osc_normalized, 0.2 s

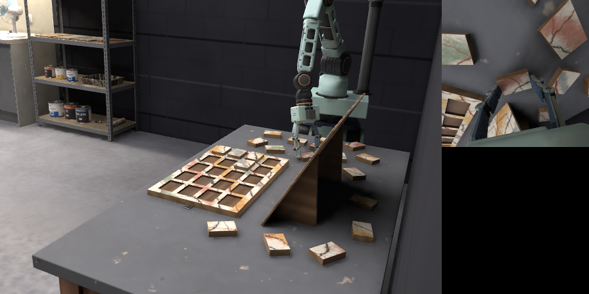R 453 -43 28, 27 21 -94, -62 79 0, 74. Base. Camera 2089 94 599, -90 -27 -33, -30 95 4

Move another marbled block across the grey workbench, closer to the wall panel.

[0.000, 0.001, 0.006, -0.004, -0.003, 0.001, -0.30, 0.000, 0.000, 0.000]
